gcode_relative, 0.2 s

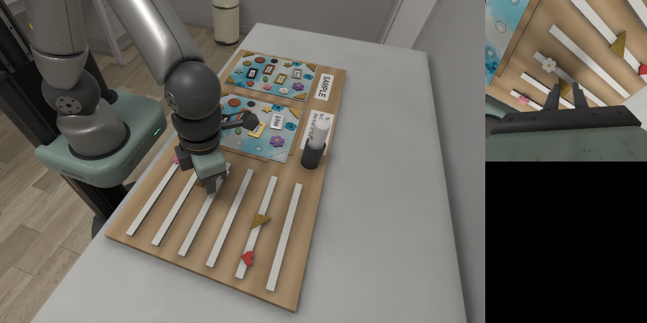R 427 -89 60, 0 0 -100, 70 -72 0, 25. Camera 592 -349 503, -21 59 -78, 94 34 1

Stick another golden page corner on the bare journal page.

G91 G1 X27.1 Y34.7 Z0.0 A0.0 B0.0 C0.0 S19.0
